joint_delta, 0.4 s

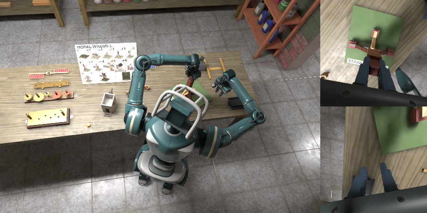R joints 91 47 -81 96 -88 100 -91, 485 -236 168, -1 0 -100, 65 76 -1, 28. L joints 128 9 -112 85 -56 73 26, 468 -25 267, 14 -11 -98, -64 -77 0, 17. Torso joints 345. Base. Camera -432 19 1472, 46 7 -88, 28 -96 7

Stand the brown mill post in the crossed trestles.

R500499500498500500499500 L487500490514486479510483 B500500500
